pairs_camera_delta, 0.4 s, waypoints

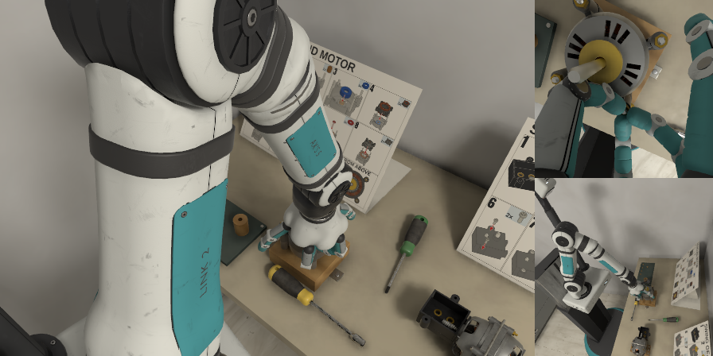R 85 123 837, 5 51 86, 34 80 -49, 7, tips 0 -11 133, 89 -29 145, 7 9 132, -8 9 133, -89 -29 145. Base. Camera 817, -6 -69 -73

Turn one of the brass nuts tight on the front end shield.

position x=+0 y=+0 z=+1 rotation rx=-0.2 ry=-1.8 rz=-3.0 grip=+7 thumb thumb_x=+0 thumb_y=-3 thumb_z=+0 index index_x=+4 index_y=-1 index_z=-2 middle middle_x=+1 middle_y=+3 middle_z=+0 ring ring_x=-2 ring_y=+4 ring_z=+1 little little_x=-4 little_y=-1 little_z=-2 | base forward=+0 left=+0 turn_left=+0.0
